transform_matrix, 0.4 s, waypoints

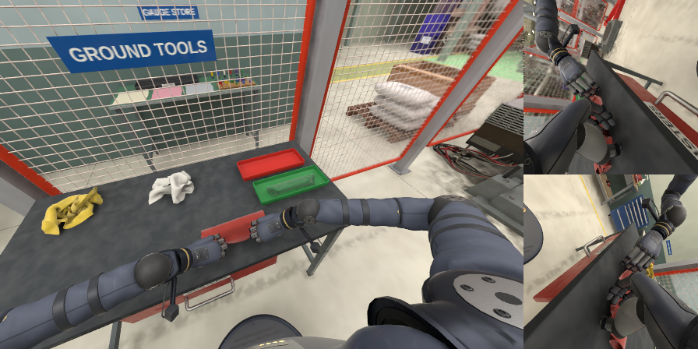R 419 -105 867, 45 11 -88, -21 98 2, 30, tips 15 24 125, 21 69 126, 4 69 125, -12 70 121, -28 72 109. L 395 80 867, 47 0 -88, -3 100 -2, 30, tips 15 -24 124, 21 -69 126, 4 -69 125, -13 -70 122, -28 -72 110. Base. Head -15 45. Camera 129 -21 1479, 68 -18 -71, -26 -97 0
right matrix: -0.866 -0.212 0.453 0.419 -0.179 0.977 0.114 -0.105 -0.467 0.017 -0.884 0.867; gripper: 0.030; thumb: 0.015 0.024 0.125; index: 0.021 0.069 0.126; middle: 0.004 0.069 0.125; ring: -0.012 0.070 0.121; little: -0.028 0.072 0.109
left matrix: -0.883 -0.034 0.468 0.395 -0.039 0.999 -0.001 0.080 -0.468 -0.020 -0.884 0.867; gripper: 0.030; thumb: 0.015 -0.024 0.124; index: 0.021 -0.069 0.126; middle: 0.004 -0.069 0.125; ring: -0.013 -0.070 0.122; little: -0.028 -0.072 0.110
base: 0.000 0.000 0.000
head: -0.260 0.786

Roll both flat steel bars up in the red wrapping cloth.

right matrix: -0.903 -0.139 0.407 0.420 -0.118 0.990 0.077 -0.112 -0.414 0.022 -0.910 0.889; middle: 0.004 0.070 0.126; ring: -0.012 0.069 0.121
left matrix: -0.905 -0.110 0.411 0.394 -0.108 0.994 0.027 0.086 -0.411 -0.020 -0.911 0.889; thumb: 0.015 -0.023 0.124; middle: 0.004 -0.070 0.125; ring: -0.013 -0.069 0.122
head: -0.259 0.787
